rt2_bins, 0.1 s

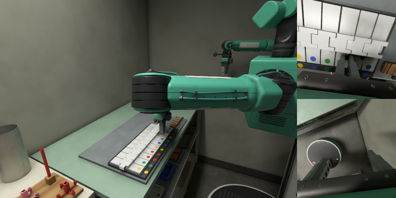R 361 -451 267, 0 0 -100, 0 -100 0, 110. L 490 249 42, 0 0 -100, 17 -98 0, 9. Base. Camera 84 869 465, 59 -75 -30, -79 -61 -4

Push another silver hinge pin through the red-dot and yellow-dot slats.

0 128 128 128 128 128 128 0 129 128 128 128 128 128 254 128 128 128
